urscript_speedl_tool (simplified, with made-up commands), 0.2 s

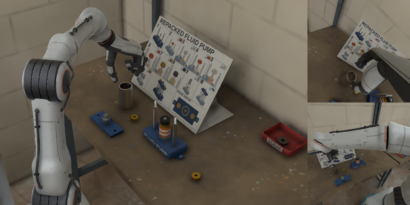R -105 951 1434, 0 100 0, 82 0 57, 66, tips 21 22 176, 34 110 178, 9 110 178, -14 57 94, -30 55 84. Base. Camera 1104, 0 60 80, 100 0 0

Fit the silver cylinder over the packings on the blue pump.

speedl(in_tool([0.026, 0.003, 0.063, 0.00, 0.00, 0.00]), a=5)
rq_move(131)
set_thumb([0.000, 0.000, 0.000])
set_index([0.000, 0.000, 0.000])
set_middle([0.000, 0.000, 0.000])
set_ring([0.000, 0.000, 0.000])
set_little([0.000, 0.000, 0.000])
set_base([0.000, 0.000, 0.00])
